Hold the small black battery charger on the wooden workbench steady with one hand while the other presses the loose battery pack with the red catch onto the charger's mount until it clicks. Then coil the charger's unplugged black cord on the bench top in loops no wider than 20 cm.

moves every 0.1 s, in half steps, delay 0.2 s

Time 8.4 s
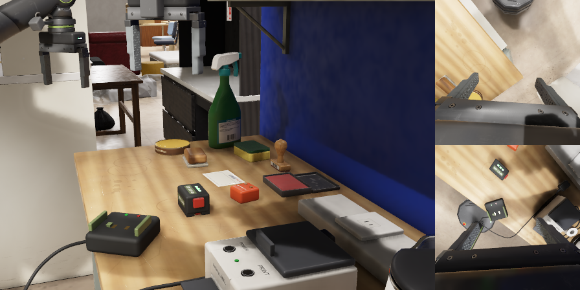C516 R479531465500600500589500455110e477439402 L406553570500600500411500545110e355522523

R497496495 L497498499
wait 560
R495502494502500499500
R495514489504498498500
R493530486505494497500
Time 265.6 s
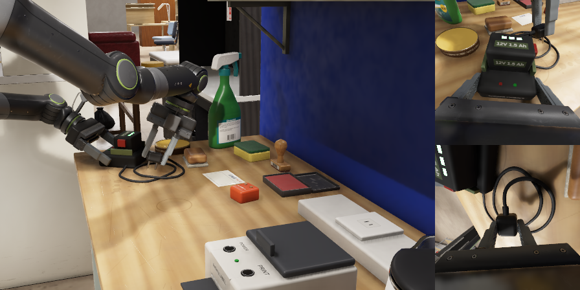C516 R461596549464590476587542527039e445536498 L434601577581555480476500403100e342550536

R506496499515394495500
R504496500514396498500
R501496502511396499500
R499498503510396502500
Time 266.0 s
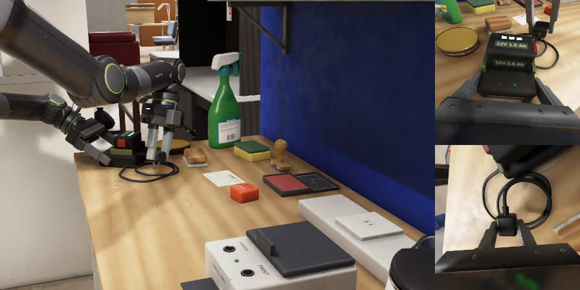C516 R464595549493595470540530587039e437543497 L434601577581555480476500403100e342550536

R499498503509400505500
R497498504508406503500
R497498504505422502500
R495498503504438503500
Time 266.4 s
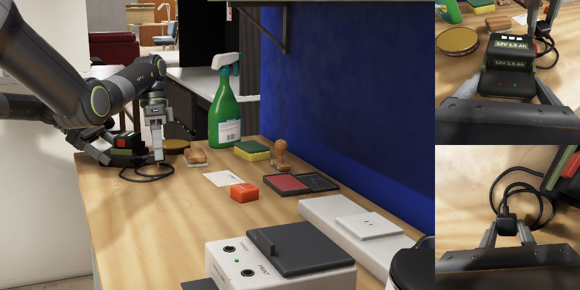C516 R464595550512597480466523591039e432552491 L434601577581555480476500403100e342550536

R494498501504456500500
R493498499504470498500
R494496501504482498500
R496496500501492497500
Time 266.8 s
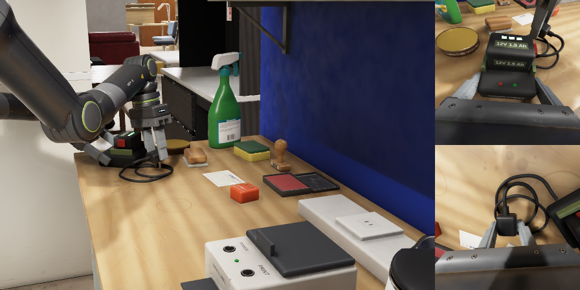C516 R464595551519598490431520570039e429556488 L434601577581555480476500403100e342550536

R500498496500512496500
R504498494498534496500
R507496492496556497500
R510496489495574498500
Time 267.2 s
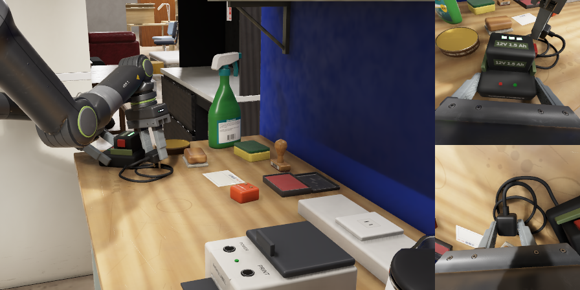C516 R464596551521597490433521571039e429556488 L434601577581555480476500403100e342550536

R511498486494586496500
R509496487491592495500
R503496488490596494500
R500494487489598492500
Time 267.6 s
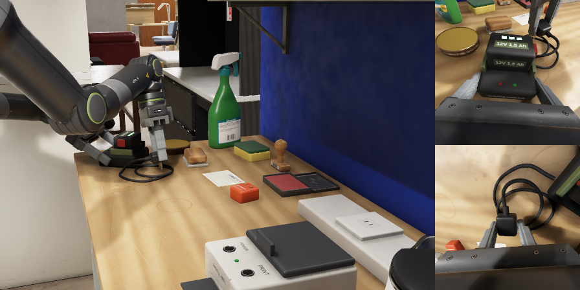C516 R466596549512596475485526595039e434548494 L434601577581555480476500403100e341550536

R495494485487602491500
R493494486485602492500
R492496488486592493500
R493496490487578495500
